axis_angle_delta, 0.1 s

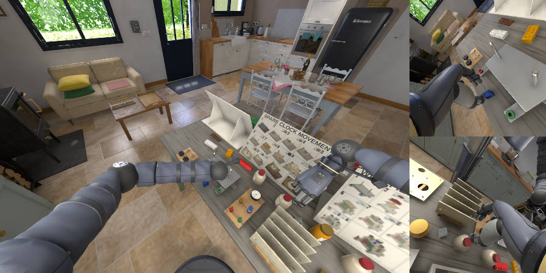R 353 -373 183, 0 0 -100, -53 85 0, 43, tips 15 18 125, 24 76 126, 7 76 125, -10 40 66, -22 39 59. L 506 -11 91, 0 0 -100, -88 -47 0, 29, tips 15 -25 124, 24 -69 126, 6 -69 125, -10 -40 66, -21 -39 60. Base. Head 0 43. Camera 133 0 709, 73 0 -68, 0 -100 0

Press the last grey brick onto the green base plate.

right position: -1.2 -1.9 -3.8; rotation: -0.03 0.00 1.00 14.0; gripper: 4.3; thumb: 0.0 0.0 0.0; index: 0.0 0.0 0.0; middle: 0.0 0.0 0.0; ring: 0.0 0.0 0.0; little: 0.0 0.0 0.0
left position: 0.0 0.0 0.1; rotation: -0.65 -0.58 -0.49 0.1; gripper: 2.9; thumb: 0.0 0.0 0.1; middle: 0.0 0.0 0.0; ring: 0.0 0.0 0.0; little: 0.0 0.0 0.0
base: 0.0 0.0 0.0
head: 0.1 0.0
